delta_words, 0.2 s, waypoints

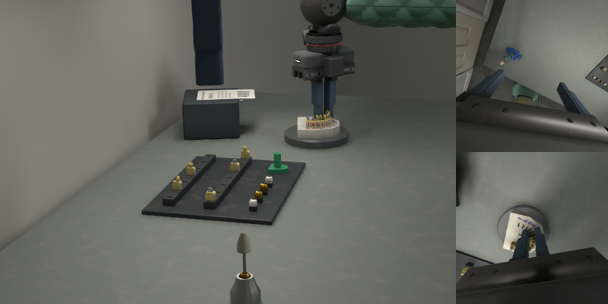R 170 387 1412, 0 100 0, 90 0 45, 13. L -19 119 627, 0 100 0, -1 0 100, 110. Base. Camera 437, -1 31 95, 100 4 0

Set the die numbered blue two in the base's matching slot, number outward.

R right 0 open 15 L right 0 B500500500
